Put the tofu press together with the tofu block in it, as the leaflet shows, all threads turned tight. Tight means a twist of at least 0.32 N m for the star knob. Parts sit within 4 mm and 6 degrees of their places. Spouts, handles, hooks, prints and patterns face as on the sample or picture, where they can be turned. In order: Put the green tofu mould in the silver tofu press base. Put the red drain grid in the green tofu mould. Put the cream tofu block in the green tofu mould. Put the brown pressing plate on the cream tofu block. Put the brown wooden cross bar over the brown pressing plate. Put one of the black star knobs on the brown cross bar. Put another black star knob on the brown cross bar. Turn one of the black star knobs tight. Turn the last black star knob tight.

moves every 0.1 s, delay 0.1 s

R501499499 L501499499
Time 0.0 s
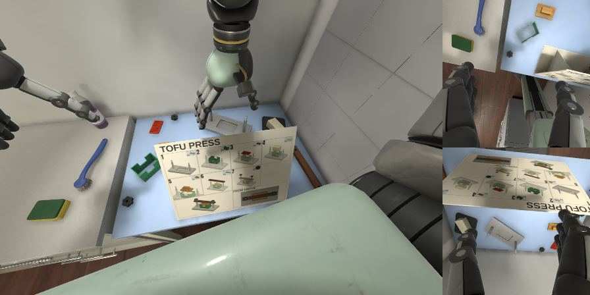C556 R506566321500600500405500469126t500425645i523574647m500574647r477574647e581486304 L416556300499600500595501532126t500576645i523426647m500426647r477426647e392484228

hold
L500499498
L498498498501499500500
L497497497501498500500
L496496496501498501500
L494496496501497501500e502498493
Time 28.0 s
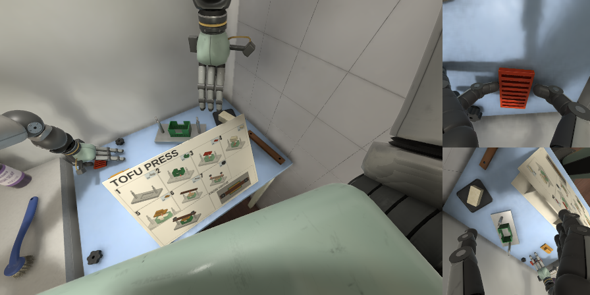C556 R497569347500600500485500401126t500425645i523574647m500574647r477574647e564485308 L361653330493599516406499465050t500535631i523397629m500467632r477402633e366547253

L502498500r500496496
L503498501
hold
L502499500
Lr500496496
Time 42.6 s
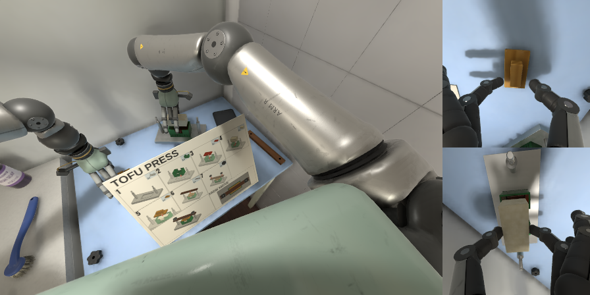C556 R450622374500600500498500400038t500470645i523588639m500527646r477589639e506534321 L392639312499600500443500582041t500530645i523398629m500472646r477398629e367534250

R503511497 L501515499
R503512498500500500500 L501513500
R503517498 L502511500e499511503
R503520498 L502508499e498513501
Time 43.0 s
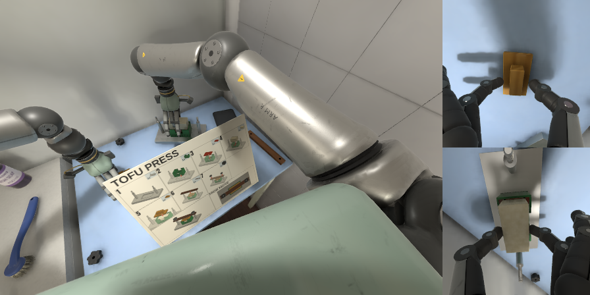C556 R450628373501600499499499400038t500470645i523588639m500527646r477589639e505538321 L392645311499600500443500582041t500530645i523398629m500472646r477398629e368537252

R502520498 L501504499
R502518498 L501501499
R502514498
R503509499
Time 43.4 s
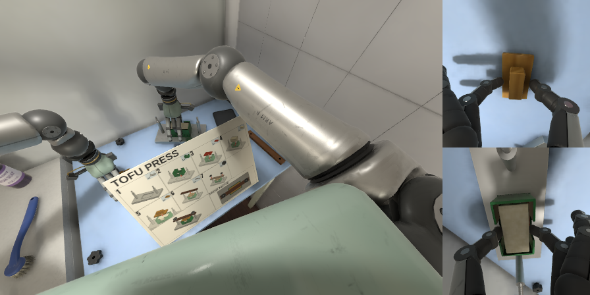C556 R450637373501600499499499400038t500470645i523588639m500527646r477589639e505544322 L392647311499600500443500582041t500530645i523398629m500472646r477398629e367540252

R503504498
hold
hold
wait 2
Rt500503500m500496500 Lt500499500m500501500
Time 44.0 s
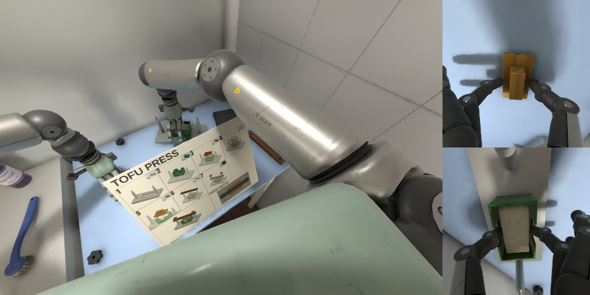C556 R450638373501600499499499400038t500471645i523588639m500526646r477589639e504545322 L392647311499600500443500582041t500530645i523398629m500472646r477398629e367541252

R502500498t500501500m500499500 Lt500495500m500504500
Rt500499500m500501500
Lm500504500
Rt500499500m500501500 Lt500495500m500504500
Rt500499500m500501500 Lt500496500m500504500
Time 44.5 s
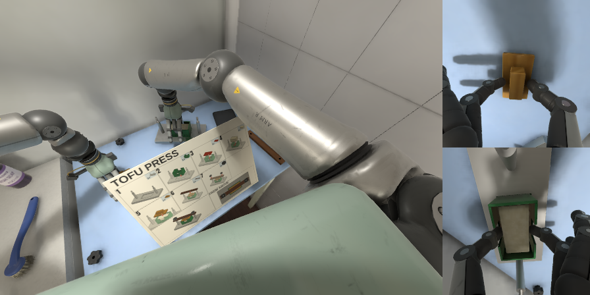C556 R450638373501600499499499400040t500470645i523588639m500527646r477589639e504545322 L392647311499600500443500582033t500526645i523398629m500476646r477398629e367541252

Rt500496500m500504500 Lt500496500m500504500
Rt500492500i500505497m500509501r500504497 Lt500496500m500504500
Rt500487500i500508495m500514501r500509494 Lt500496500m500504500
Ri500511492m500515501r500509494 Lt500496500m500504500
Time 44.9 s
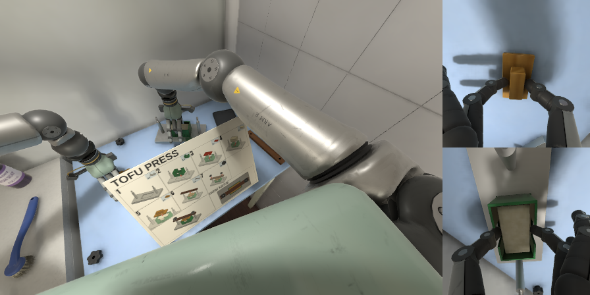C556 R450639373501600499499499400049t500465645i523590638m500532646r477591638e504545322 L392647311499600500443500582024t500522645i523398629m500480646r477398629e367541252

Rt500494500i500509493m500506500r500509494 Lt500496500m500504500
Ri500507495m500501500r500506495 Lt500496500m500504500
Rm500498500 Lt500497499i500501501m500506498r500501501
Rt500501500i500502498 Lt500492497i500505504m500513495r500506505
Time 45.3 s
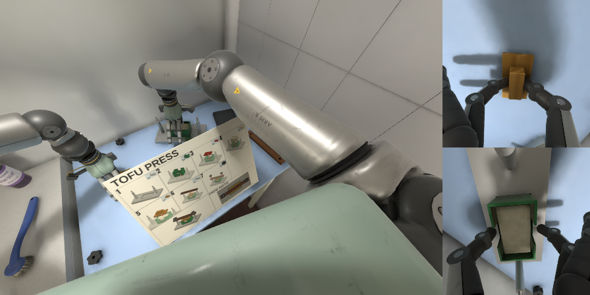C556 R450639373501600499499499400065t500458645i523601630m500541647r477601631e504545322 L392647311499600500443500582019t500519645i523398629m500482647r477398629e367541252

R503497499t500499500m500499500 L501497499t500488495i500506505m500519492
R502489499m500501500 L500489499500499500500i500506505r500506505
R503479498500501500500i500504496 L498479498500497500500t500488495i500506505m500519492r500506505
R505467497500504500500i500504496 L490471496500495500500i500506505r500507505
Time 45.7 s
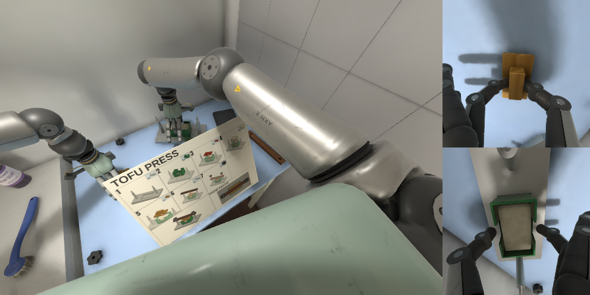C556 R450636373501600499499499400065t500458645i523598633m500541647r477602629e505544321 L392645311499600500442500581017t500518644i523403634m500484646r477404634e367540251

R508457497500507500500i500504496 L481469492500493500500i500507505r500507505
R512451496500508500500i500504496 L477475491500492500500i500507504r500506504
R516450496500508500500i500504496 L479485492500494500500i500506504r500506504
R519450496500508500500i500504496 L486496495500496500500i500507504
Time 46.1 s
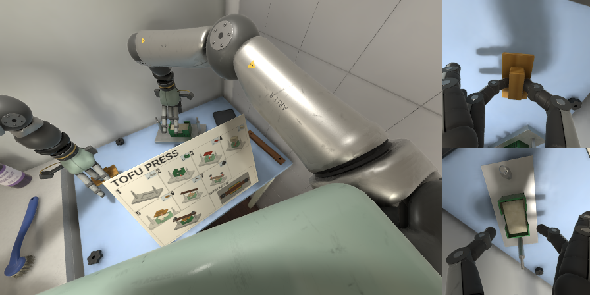C556 R454614373501600500488500401066t500457645i523599633m500541647r477602629e511529323 L383633308500600500433500574016t500518644i523412640m500484646r477412640e364536242

R520451496500509500500 L493504498500497500500i500507504
R521451496499509500500e517467494 L498505499500498500500i500504502
R521452496499508500500e514465490 L501501499i500503501
R521451495500508500500i500504496e511468488 Li500503501
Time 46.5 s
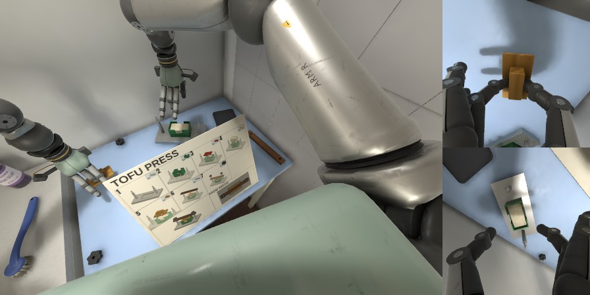C556 R462594371500600500475500403066t500457645i523598633m500541647r477602629e520513321 L380635307500600500431500572016t500518644i523418643m500484646r477415642e363537241

R521451495500509500500e509470485
R519455496500508500500e506475485 Li500503501
R517462497500507500500e502479485
R513473497499505500500i500504496e499485487
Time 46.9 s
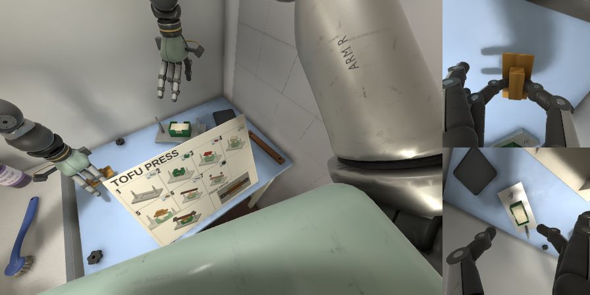C556 R469575370500600500464500407066t500457645i523598633m500541647r477602629e525500315 L380635308500600500431500572016t500518644i523422645m500484646r477415642e363537241

R509481498499503500500
R505490498
R503497499i500506494
hold
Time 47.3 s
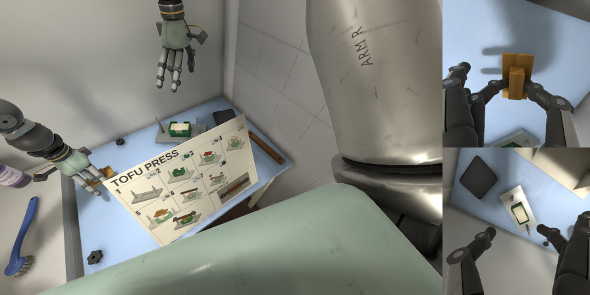C556 R471569370500600499461499408066t500457645i523598633m500541647r477602629e525497313 L380635308500600500431500572016t500518644i523422645m500484646r477415642e363537241

hold
Ri500504496
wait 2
R501501499
hold
R502500499i500504496
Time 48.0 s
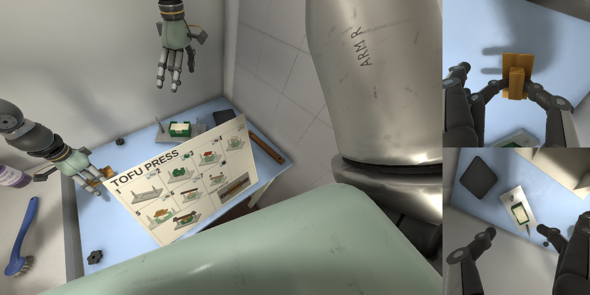C556 R471570370500600499461499408066t500457645i523598633m500541647r477602629e525497313 L380635308500600500431500572016t500518644i523422645m500484646r477415642e363537241

hold
hold
B499500497
Ri500504496 B497502487
B494505472
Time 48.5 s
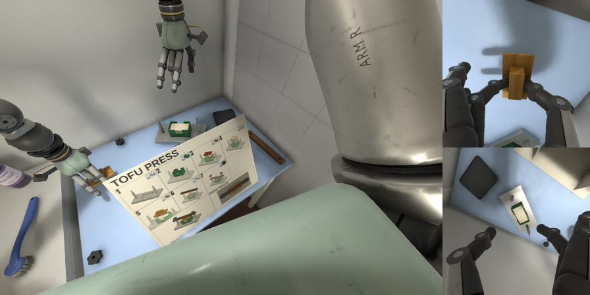C556 R471570370500600499461499408066t500457645i523598633m500541647r477602629e526498312 L380635307500600500431500572016t500518644i523422645m500484646r477415642e363537242

B490508458
B487510445
Ri500506494 B485511436
B485513430
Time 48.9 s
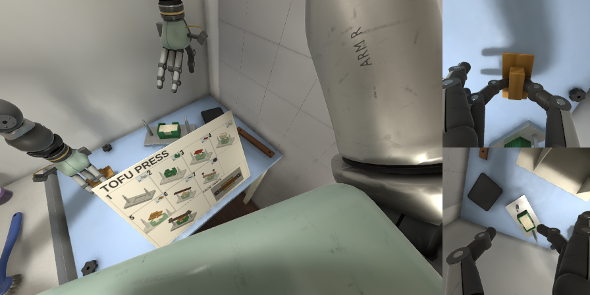C556 R471570370500600499461499408066t500457645i523598633m500541647r477602629e526497312 L381635307500600500431500572016t500518644i523422645m500484646r477415642e363537240

Ri500504496 B484514427
Ri500504496 B484513428
B485512430
Ri500504496 B486511438
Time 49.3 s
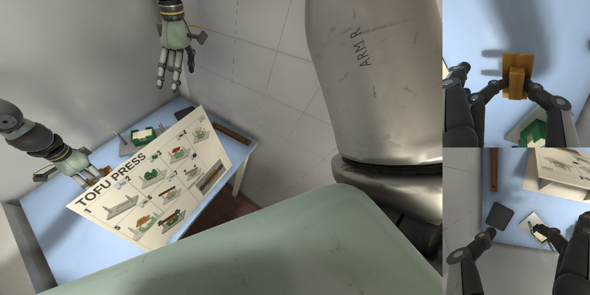C556 R471570370500600499461499408066t500457645i523598633m500541647r477602629e525498313 L380635307500600500431500572016t500518644i523422645m500484646r477415642e363537241

B488509448
B491507459
B494505472
Ri500504496 B497502487
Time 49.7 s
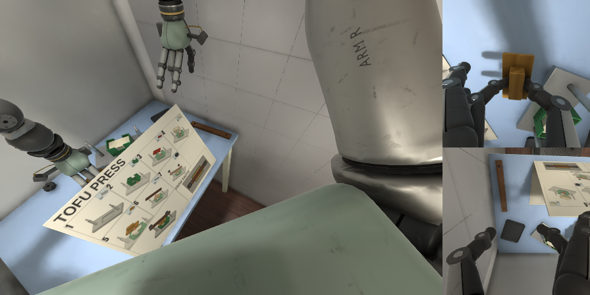C556 R471570370500600499461499408066t500457645i523598633m500541647r477602629e525498313 L380635308500600500431500572016t500518644i523422645m500484646r477415642e363537241

hold
hold
hold
Ri500504496
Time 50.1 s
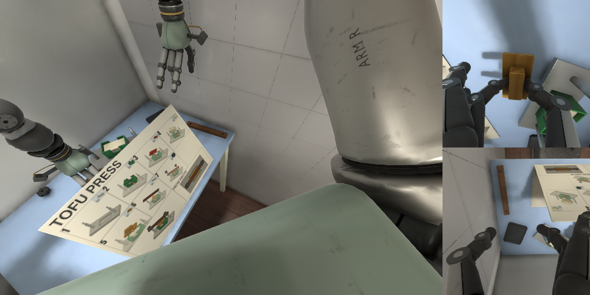C556 R471570370500600499461499408066t500457645i523598633m500541647r477602629e525498313 L380635308500600500431500572016t500518644i523422645m500484646r477415642e363537241

hold
hold
hold
Ri500505496
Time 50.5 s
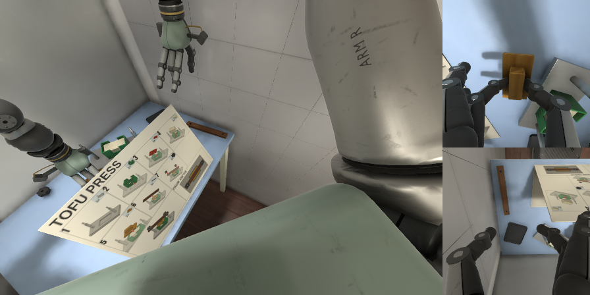C556 R471570370500600499461499408066t500457645i523598633m500541647r477602629e525497313 L380635308500600500431500572016t500518644i523422645m500484646r477415642e363537241

Rt500497501i500502498m500503501r500498502
Rt500487503i500495503m500513502r500490508
Rt500475502i500487509m500522502r500480514
Rt500471499i500482510m500523500r500476514
Rt500479498i500487507m500521498r500480511
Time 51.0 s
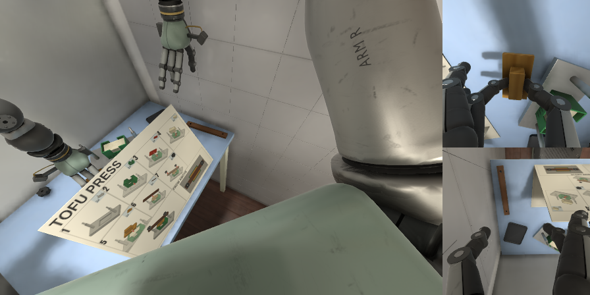C556 R471570370500600499461499408105t500438648i523585642m500560649r477586641e525498313 L380635308500600500431500572016t500518644i523422645m500484646r477415642e363537241

Rm500514498
Rt500493498i500494502m500508498
Rt500496499
Rt500499499i500495501m500499500r500498500 L501498499
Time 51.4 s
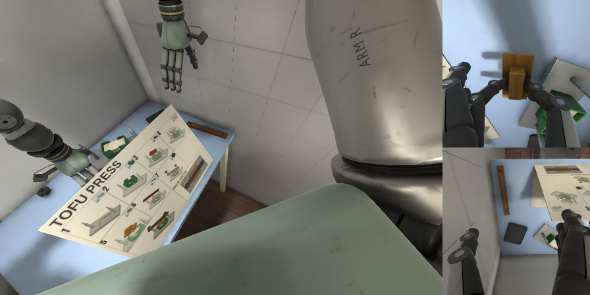C556 R471570370500600499461499408126t500426645i523577646m500574647r477575647e525498313 L380635308500600500431500572016t500518644i523422645m500484646r477415642e363537241

R504507499t500505500i500494500m500496500r500495500 L501491500500501500500
R507517501t500508500i500492500m500492500r500492500 L501482502500503500500
R510527503t500510500i500490500m500490500r500490500 L502476512500504500500
R512534504501500500500t500510500i500490500m500489500r500489500 L502475524499506501500
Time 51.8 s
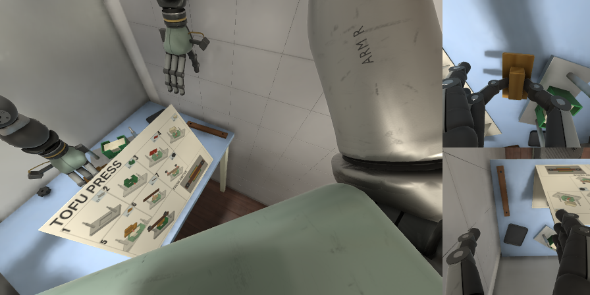C556 R473575371500600499461500408119t500431645i523568647m500568647r477568647e528499315 L380630309500600500433500574016t500518644i523422645m500484646r477415642e364536241

R511536504t500501501i500499500m500501500r500501500 L502479536499507501500
R510536503t500496500i500501500m500501500r500501500 L501485544499507500500
R509536502t500498499i500499499m500499499r500499499 L501491548500507500500
R507535501501500500500t500503499i500496500r500497500 L501496549500508500500e530496547
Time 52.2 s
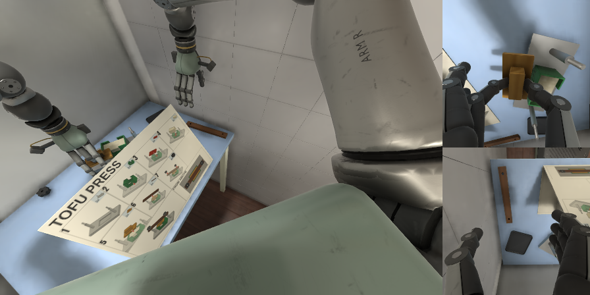C556 R476590373500600500461500408113t500433646i523564647m500564647r477565647e534504322 L380623325500600498441502581016t500518644i523422645m500484646r477415642e369531253

R507536500t500505499m500496499r500496499 L501500544500507501500
R506536500t500505500i500498500m500498500r500497500 L501502537500506501500
R505536501t500504501i500497500m500497501 L501505525500505500500
R504536500t500498500i500500499m500499500r500499500e501527513 L501508514
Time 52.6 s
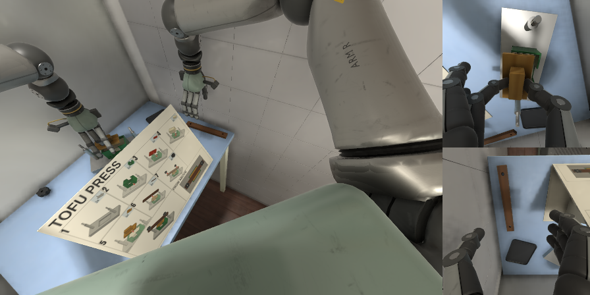C556 R478607373501600501461501408104t500438645i523559647m500560646r477559647e537512327 L380623343500600497449502586016t500518644i523422645m500484646r477415642e382531271

R503536499t500501500i500500499 L500506505501501501500
R502536499t500504500i500498500m500498500r500497500 L500502500
R501537498t500502499i500500501m500501500r500501500
R501537499r500501500
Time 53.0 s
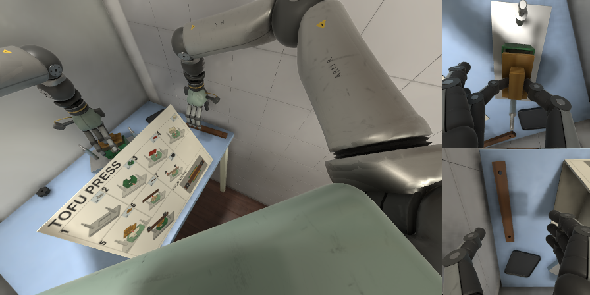C556 R479625373501600500461501408100t500440645i523558646m500558647r477558647e538524333 L380626345499600498451502587016t500518644i523422645m500484646r477415642e385533275

R501537499i500501500m500501500r500501500
R502535499e496530507
R502529500
R502522499
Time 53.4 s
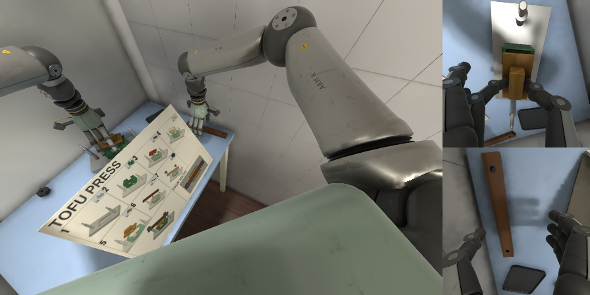C556 R479640373500600500461500408101t500440645i523559647m500559647r477559647e537535335 L380626345499600498451501587016t500518644i523422645m500484646r477415642e385533275

R501512499
hold
hold
hold
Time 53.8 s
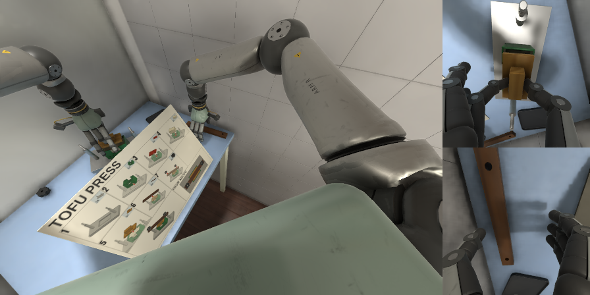C556 R479643374500600501461501408101t500440645i523559647m500559647r477559647e537537336 L380626345499600498451501587016t500518644i523422645m500484646r477415642e385533275

hold
L502499499
R501499499
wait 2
R500504499 L500503498500500499500
R500510499 L500507498
R501512499 L500510498
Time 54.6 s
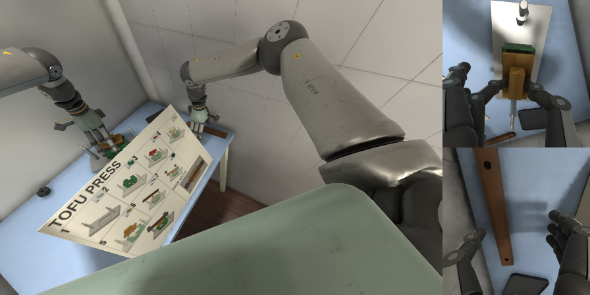C556 R478645374500600500461501408101t500440645i523559647m500559647r477559647e536539336 L380627345500600498451502587016t500518644i523422645m500484646r477415642e385534275

R501510499 L501510499
R501508499 L501509498
R501507499 L502507498
L502504498
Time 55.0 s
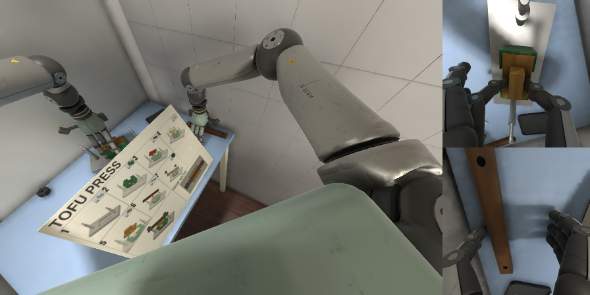C556 R478649373500600501461501408101t500440645i523559647m500559647r477559647e535542336 L379632345500600498451502587016t500518644i523422645m500484646r477415642e384536275

hold
L501500499
hold
Rt500503500i500498500m500498500r500498500 Lt500492497m500515494
Rt500506500i500495500m500495500r500495500 Lt500497499m500505498
Ri500495500m500495500 Lt500501500m500499500
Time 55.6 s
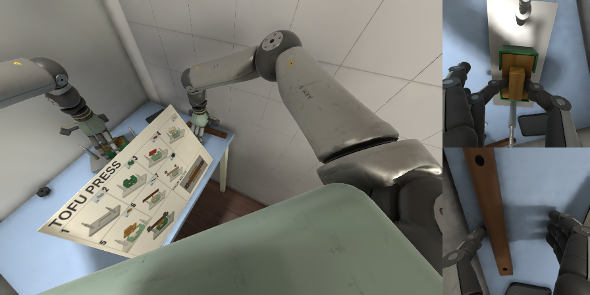C556 R478650374500600501461501408100t500441645i523558646m500558647r477558647e535542336 L379632345500600498451502587017t500518644i523422645m500484646r477415642e384537276

Ri500495500m500495500r500495500
Ri500495500m500495500r500495500 Lt500501500
Ri500495500m500495500r500495500 Lt500501500m500499500
Rt500502500i500494500m500495500r500495500 Lt500503500m500497500
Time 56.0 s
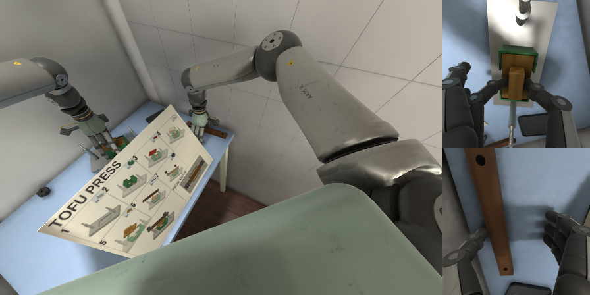C556 R478650374500600501461501408089t500445645i523552646m500552646r477552647e535542336 L379632345500600498451502587020t500519644i523422645m500482646r477415642e384537276

Rt500504500i500494500m500495500r500495500 Lt500508500i500492496m500493500r500494496
Rt500504500i500495500m500495500r500495500 Lt500511500i500486493m500492500r500491494
Rt500505500i500495500m500495500r500495500 Li500486492m500494500r500491494
Rt500505500i500495500m500495500r500495500 Lt500504500i500487491r500491493
